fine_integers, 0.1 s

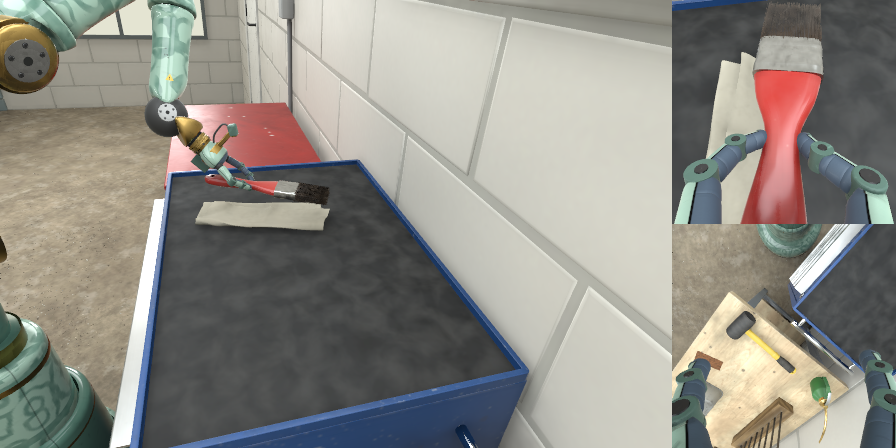R 383 -58 407, 0 0 -100, 0 100 0, 83, tips 0 -50 96, 0 49 97. L 258 379 89, 66 34 -67, 46 -89 0, 14, tips 0 11 95, 0 -14 96. Camera 712 -141 425, -40 75 -52, 87 49 4
38288,-5767,40747,-14,-31392,42,8320,0,-4951,9645,0,4900,9687,25770,37862,8911,-26271,-6390,-11724,1391,0,1127,9476,0,-1354,9581

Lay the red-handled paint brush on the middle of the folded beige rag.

38288,-5767,40752,-10,-31386,28,8320,0,-4950,9645,0,4898,9687,23404,38900,6025,-25589,-7346,-11742,7,0,-1834,7278,0,2690,4751
